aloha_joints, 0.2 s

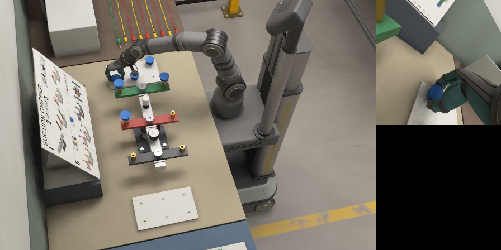R joints -7 14 -33 107 21 26 -19, 511 -165 854, 0 0 -100, 94 -33 0, 26, tips 12 18 105, 21 57 106, 6 57 106. Torso joints 390. Base. Camera 602 1211 2491, -17 -54 -82, -97 23 5
[-0.130, 0.237, -0.576, 1.867, 0.371, 0.451, -0.332, 0.33, 0.012, 0.018, 0.105, 0.021, 0.057, 0.106, 0.006, 0.057, 0.106, 0.390, 0.000, 0.000, 0.000]

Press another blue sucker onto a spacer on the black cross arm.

[-0.130, 0.237, -0.576, 1.867, 0.371, 0.451, -0.332, 0.11, 0.014, 0.036, 0.100, 0.019, 0.048, 0.103, 0.005, 0.050, 0.103, 0.390, 0.000, 0.000, 0.000]
